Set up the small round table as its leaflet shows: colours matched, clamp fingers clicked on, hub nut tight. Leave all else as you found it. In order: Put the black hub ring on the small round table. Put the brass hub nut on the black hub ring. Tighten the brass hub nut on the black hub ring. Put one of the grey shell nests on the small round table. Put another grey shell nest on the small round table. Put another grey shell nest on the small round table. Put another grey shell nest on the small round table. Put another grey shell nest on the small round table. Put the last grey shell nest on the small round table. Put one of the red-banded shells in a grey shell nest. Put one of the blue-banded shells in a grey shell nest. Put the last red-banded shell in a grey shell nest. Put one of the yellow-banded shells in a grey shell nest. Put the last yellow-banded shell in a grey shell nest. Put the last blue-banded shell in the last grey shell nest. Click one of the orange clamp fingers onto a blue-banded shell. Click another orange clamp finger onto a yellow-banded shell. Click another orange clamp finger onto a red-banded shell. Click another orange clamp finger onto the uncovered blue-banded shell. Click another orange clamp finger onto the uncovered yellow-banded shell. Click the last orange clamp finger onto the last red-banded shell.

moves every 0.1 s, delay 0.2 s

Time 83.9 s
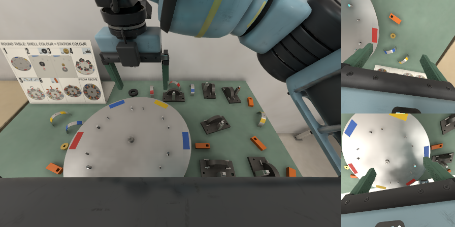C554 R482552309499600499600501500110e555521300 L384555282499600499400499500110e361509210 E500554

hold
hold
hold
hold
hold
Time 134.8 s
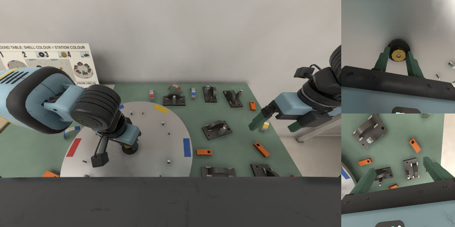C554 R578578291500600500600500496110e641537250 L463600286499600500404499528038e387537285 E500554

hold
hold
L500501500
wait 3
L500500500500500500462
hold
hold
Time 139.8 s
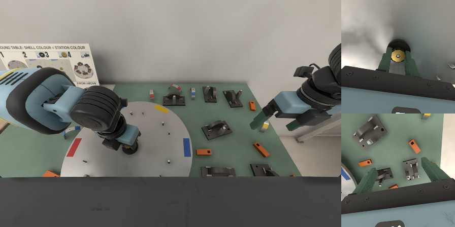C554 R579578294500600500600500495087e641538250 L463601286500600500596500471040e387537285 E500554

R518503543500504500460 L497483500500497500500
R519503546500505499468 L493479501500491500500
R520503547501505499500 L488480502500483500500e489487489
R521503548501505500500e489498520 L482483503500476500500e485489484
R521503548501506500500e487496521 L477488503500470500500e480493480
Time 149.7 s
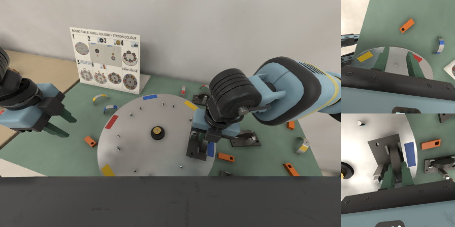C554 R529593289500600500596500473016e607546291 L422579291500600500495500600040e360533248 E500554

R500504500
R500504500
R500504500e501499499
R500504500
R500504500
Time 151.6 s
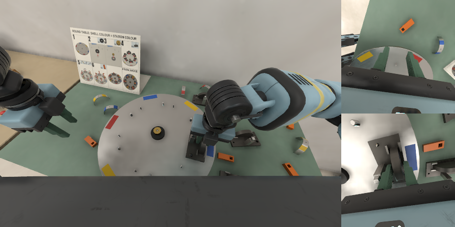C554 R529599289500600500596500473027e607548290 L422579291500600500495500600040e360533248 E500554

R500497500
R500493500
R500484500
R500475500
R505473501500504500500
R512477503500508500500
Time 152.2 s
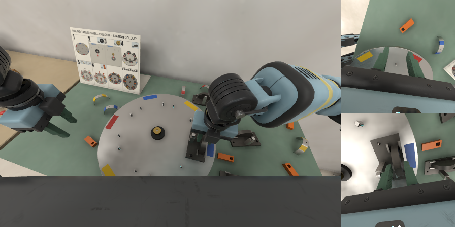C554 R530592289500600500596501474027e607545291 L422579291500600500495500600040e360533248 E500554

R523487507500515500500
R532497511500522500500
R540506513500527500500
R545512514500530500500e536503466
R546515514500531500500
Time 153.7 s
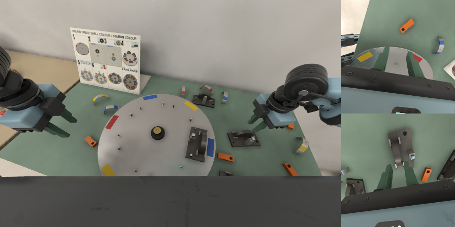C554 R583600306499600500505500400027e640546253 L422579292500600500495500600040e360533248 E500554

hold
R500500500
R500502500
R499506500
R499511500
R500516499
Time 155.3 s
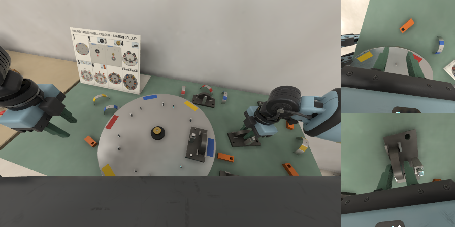C554 R582617306500600501504501400027e639550254 L422579291500600500495500600040e360533248 E500554

hold
R500500500
hold
hold
R499496500
R498490501
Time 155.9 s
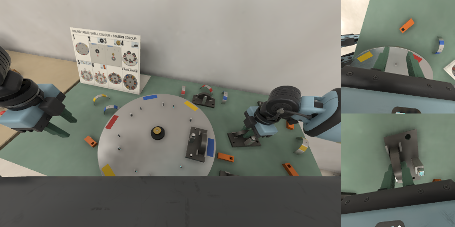C554 R583617306500600500504500400016e639550254 L422579291500600500495500600040e360533248 E500554

R493480504500503500500
R486470506500505500500
R477464509500508500500
R470463512500511500500
R465466514500514500500e479490534
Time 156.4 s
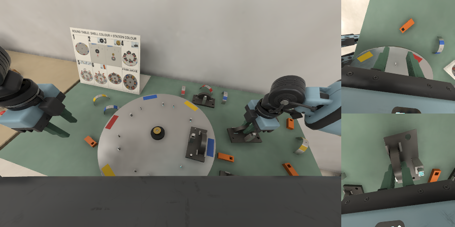C554 R577605308500600501497501400016e636548259 L422579291500600500495500600040e359533248 E500554

R461470516500515501500e475489536
R457477518500516501500e470492538
R454485518500517500500e466495538
R452492519500517500500e461497537
R451496520500518500500e459499534
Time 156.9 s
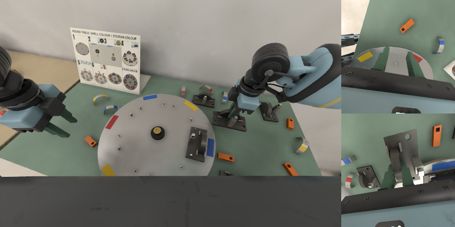C554 R555591317500600500468500405016e622544279 L422579291500600500495500600040e360533248 E500554

R450498520500519500500e457499531
R450498519501518500500e456499527
R454500518501517501500e458499522
R460501516500515501500
R471502512500511500500
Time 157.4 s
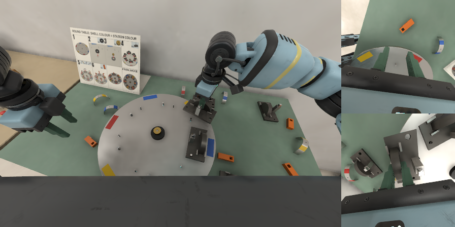C554 R528591327500600500438500421016e598544295 L422579292500600500495500600040e360533248 E500554

R481502508501507500500
R491501504501504501500
hold
R501499500500500500500
hold
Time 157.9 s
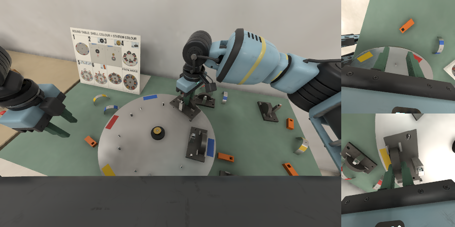C554 R518592331499600500429500430016e589544299 L422579292500600500495500600040e360533248 E500554

hold
R499500499
R499502499
R499504499499500500500
R499504500
R499504500
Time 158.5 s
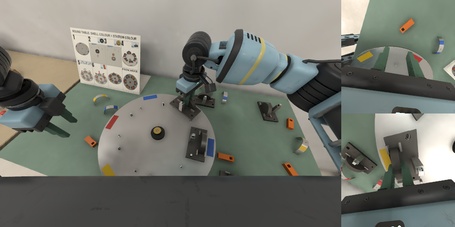C554 R518593331500600500429500430016e588545299 L422579292500600500495500600040e360533248 E500554

R500504500
R500504500
R500504500
R500505499
R500505499
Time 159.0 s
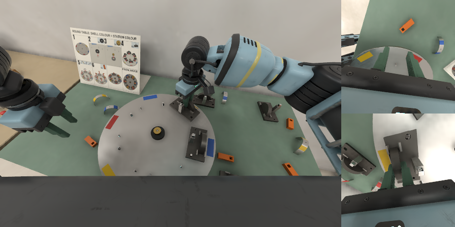C554 R518596331500600499429500430016e588546299 L422579292500600500495500600040e360533248 E500554

R500504500
R500503500
R500504500
R500504500
R500502500
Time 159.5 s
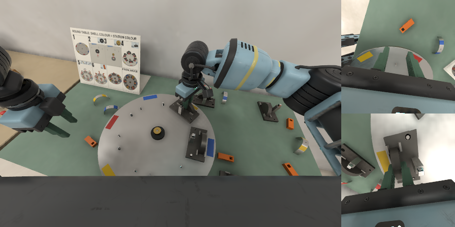C554 R518598331500600499429499430016e588548299 L422579292500600500495500600040e360533248 E500554

hold
hold
R500501500500500499511
hold
hold
hold
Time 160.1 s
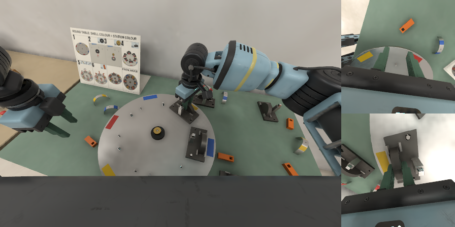C554 R518600331501600499429500430027e588548299 L422579292500600500495500600040e360533248 E500554

R500498500
R500493500
R500486500
R500477500
R503472500
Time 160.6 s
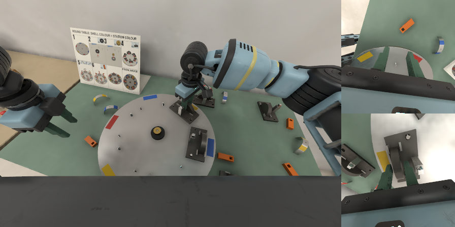C554 R518597331501600499429500430027e588546299 L422579292500600500495500600040e360533248 E500554

R510474501500502500500
R520480502500505500500
R533490503500509500500
R543499504500511500500
R550506505500512500500
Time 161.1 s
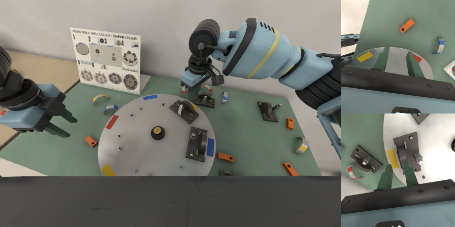C554 R527585332501600500424500435027e595541297 L422579292500600500495500600040e360533248 E500554

R552508505500513500500
R552508505500514500500
R551508505500513500500e532501478
R552508506500513500500e529500478
R552508506500513500500
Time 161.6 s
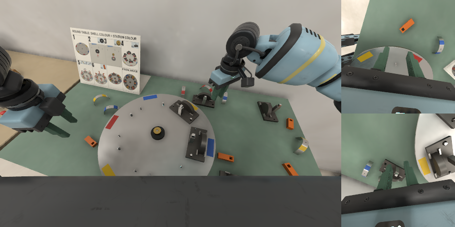C554 R555589335500600500410500456027e614543286 L422579292500600500495500600040e360533248 E500554

R552509505500513500500
R552508505500513500500
R552508505500514499500
R552508505500514499500
R552508505500513500500
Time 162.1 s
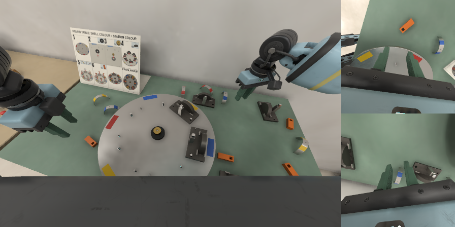C554 R583593338500600499402500480027e626545274 L422579292500600500495500600040e360533248 E500554

R552508505500513500500
R552508505500513499500
R551508506501513499500e507498491
R547507505501512500500
R540506504500510500500
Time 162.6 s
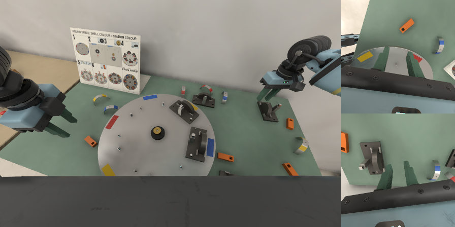C554 R612598341500600499400500505027e632545267 L422579292500600500495500600040e360533248 E500554

R528505502500507500500
R517502502501504499500
hold
R502500500500501500500
R500500500
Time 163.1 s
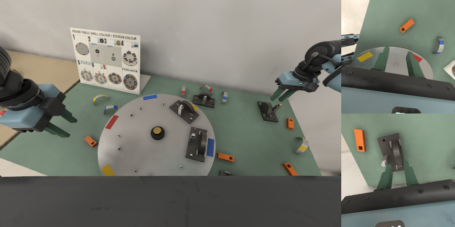C554 R625600342500600500401500517027e633546265 L422579292500600500495500600040e360533248 E500554

hold
hold
R499503501
R499508501
R500514501
R500518501
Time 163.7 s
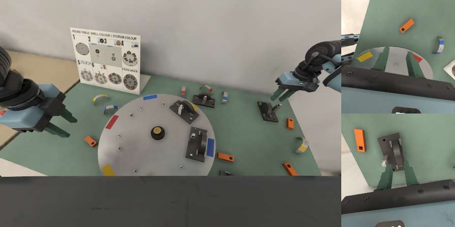C554 R625601342500600500401500517027e633546266 L422579292500600500495500600040e360533248 E500554

R499522500500500499500
R499523500
R500522500
R501520500
R501515500
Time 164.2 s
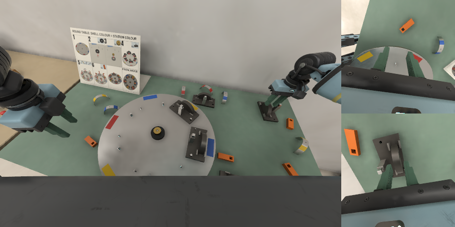C554 R625612343501600500401501517027e632550266 L422579292500600500495500600040e360533248 E500554

R500509500
R499504500
hold
hold
hold
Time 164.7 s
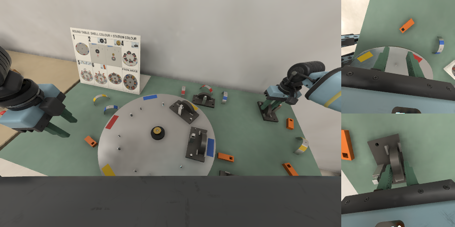C554 R625617343500600500402501517027e632552266 L422579292500600500495500600040e360533248 E500554

R500500500500500500473
hold
hold
R500500500
R500497500
R499492500
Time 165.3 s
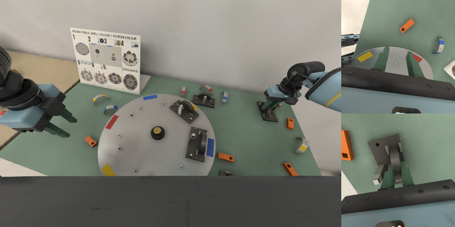C554 R625617343500600500402500517016e632552266 L422579292500600500495500600040e360533248 E500554

R492485498500498500500
R481479496501496500500
R470476493500493500500
R459478491500490500500
R451480489500488500500e499492503
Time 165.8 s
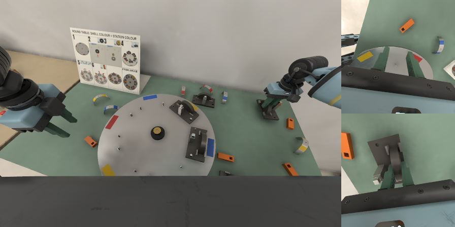C554 R617610341500600500401500511016e633550265 L422579292500600500495500600040e359533248 E500554

R448481488500488500500e497492506
R448481489500488501500e494493510
R448482488499487501500
R449481488499487500500
R448481489500488500500
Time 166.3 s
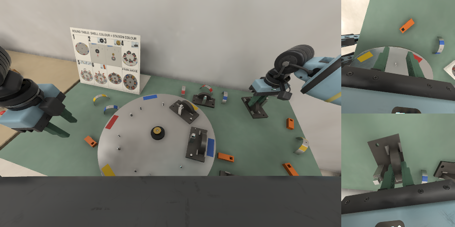C554 R590599334500600500401500488016e631546268 L422579291500600500495500600040e360533248 E500554

R448481489500488500500
R449481488500488500500
R449481488500488500500
R448481488500488500500e476491523
R448482488500487500500e474489523
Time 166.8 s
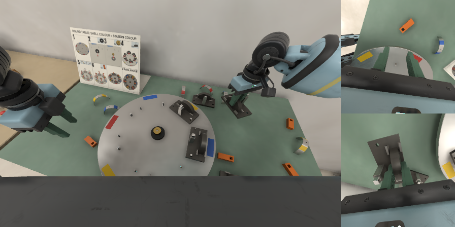C554 R562590328500600500406500466016e621544279 L422579291500600500495500600040e360533248 E500554

R449481489500487500500
R449482489500488500500
R448482488500488501500
R448486488500488501500
R448489488500488500500
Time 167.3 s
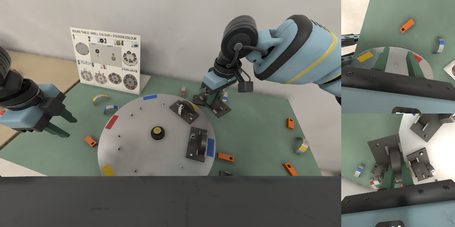C554 R533580321500600500417500444016e604539292 L422579291500600500495500600040e360533248 E500554

R447493488500487500500
R446497488500487500500
R446498488500487500500e452495512
R446498487501487500500e453492508
R448498488501487500500
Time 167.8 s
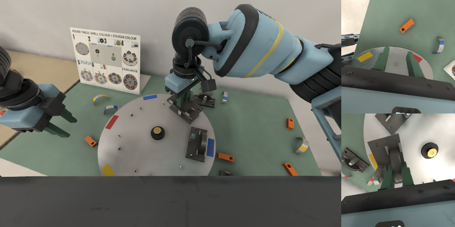C554 R504577314500600500433500426016e579536301 L422579291500600500495500600040e360533248 E500554

R451498489500488500500
R460499491500491500500
R472499493501494501500
R485499496501496501500
hold
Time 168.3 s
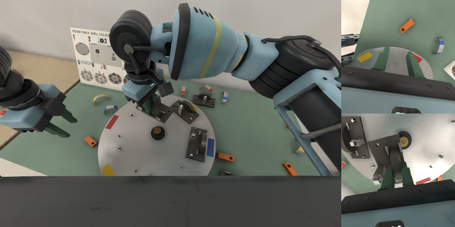C554 R481577309500600500449500414016e557534302 L422580292500600500495500600040e360533248 E500554

hold
R500499500
hold
B499501499
B495505496
B489511491
B482518486
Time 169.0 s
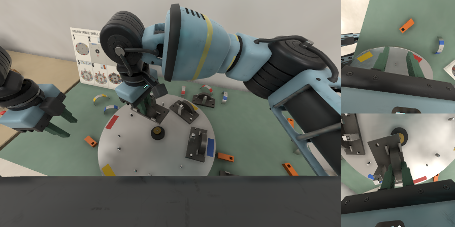C554 R479577308499600501450500414016e555534301 L422579291500600500495500600040e359533248 E500554

B477523481
B473527478
B470531475
B467534473
B466535471
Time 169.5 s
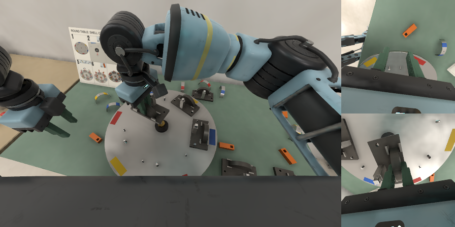C554 R479577308499600501450500414016e555534300 L422579292500600500495500600040e358533248 E500554

B465536470
B465536471
B467535472
B469532474
B472528477
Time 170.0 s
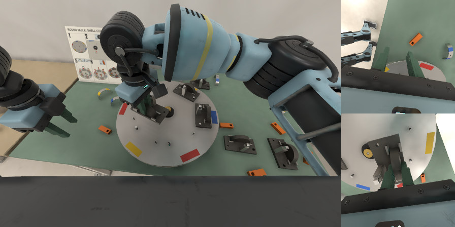C554 R479577308499600501450500414016e555534300 L422579292500600500495500600040e358533248 E500554

B476524480
B481520484
B486514488
B492508493
hold
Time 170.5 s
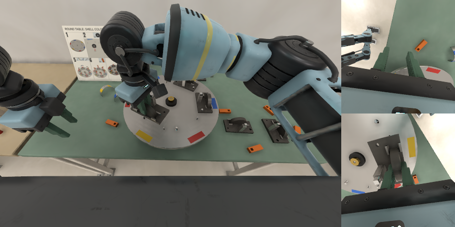C554 R479577309499600501450500414016e556534302 L422579292500600500495500600040e359533248 E500554

hold
hold
hold
hold
R500506499
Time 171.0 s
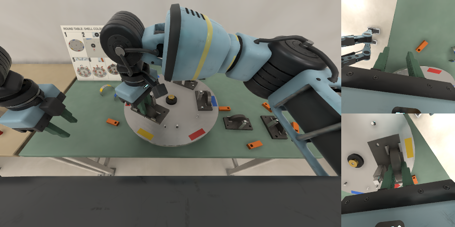C554 R479577308499600501450500414016e556534302 L422579291500600500495500600040e359533248 E500554

R501515499
R501525498
R500530497
R500526498
R500517499
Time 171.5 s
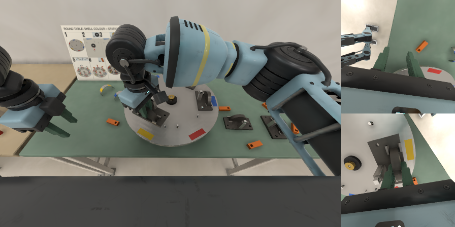C554 R479586308500600501450500413016e557540302 L422579292500600500495500600040e360533248 E500554

R501508499
hold
R500499500500500499500
hold
hold
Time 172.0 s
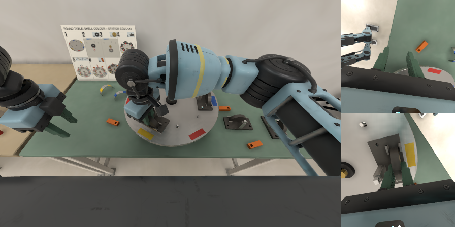C554 R480592307499600501450500414016e557543302 L422579292500600500495500600040e360533248 E500554

hold
R499500500
R498502500
R498504499500501500500
R499504499
R500504500500500500500
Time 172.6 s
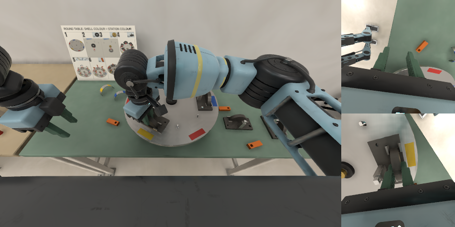C554 R479593307500600500450500414016e556543302 L422579292500600500495500600040e360533248 E500554

R500504500
R500504500
R500504500
R500504500
R500504500
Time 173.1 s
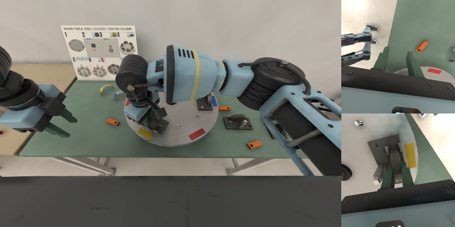C554 R479596307500600500449500414016e556545302 L422579292500600500495500600040e360533248 E500554

R500503500
R500503500
R500504500
R500504499
R500502499
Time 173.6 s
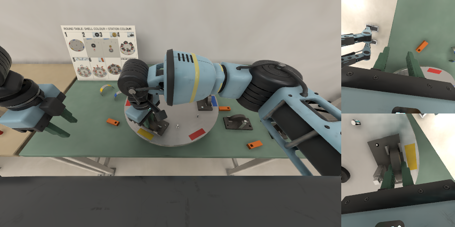C554 R479599307500600500449500414016e556546302 L422579292500600500495500600040e360533248 E500554

hold
hold
R500501500500500500511
hold
hold
R500500500
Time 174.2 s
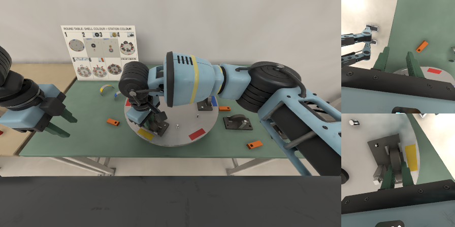C554 R479600307500600500449500414023e556547302 L422579292500600500495500600040e360533248 E500554

R500497500
R500491500
R500483500
R500474500
R505470500500501500500
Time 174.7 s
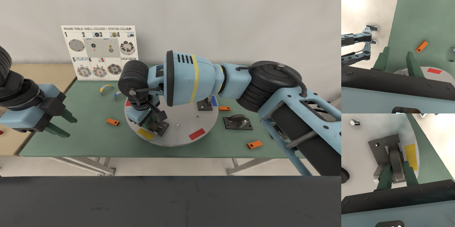C554 R479597307500600500449500414027e556545302 L422579292500600500495500600040e360533248 E500554

R514472501499503500500
R527480502499505500500
R540491503500508500500
R549499503500510500500
R553504503499511500500
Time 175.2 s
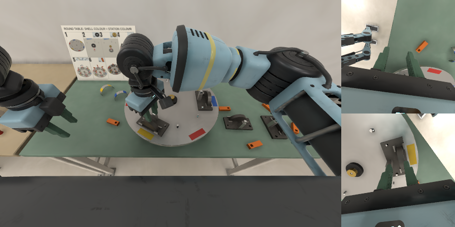C554 R487584308500600500444500417027e567539303 L422579292500600500495500600040e360533248 E500554

R555506503499511500500
R555506503500511500500
R554507503500511499500
R554507503500511499500
R555506503499511500500
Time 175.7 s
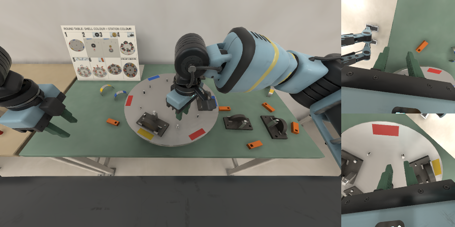C554 R517587310499600500428500430027e595542296 L422579292500600500495500600040e360533248 E500554

R555506503499511500500e547501472
R555507503500511499500
R554506503500511499500
R554506503500511500500
R555507503500511500500
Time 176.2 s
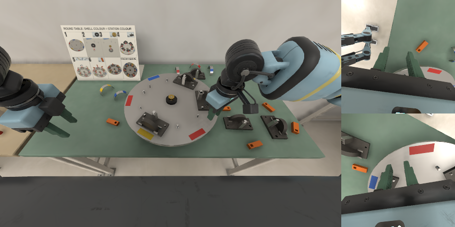C554 R547590311500600500415500447027e620543281 L422579291500600500495500600040e360533248 E500554

R555507503500511500500
R555507503500511500500
R555507503500511499500e522497465
R554507503500511499500e518496468
R554506504500511500500e515497470
